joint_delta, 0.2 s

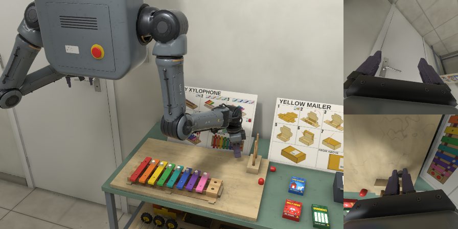R joints -10 3 20 88 6 -74 47, 349 -442 61, 5 -17 -98, 95 31 0, 13. L joints -26 30 -6 138 32 -90 26, 348 365 313, 39 27 -88, -57 82 0, 94. Torso joints 655. Base. Camera -972 -651 944, 83 33 -46, 36 -93 -3

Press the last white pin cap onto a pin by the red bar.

R432491439580518493498487 B500500500
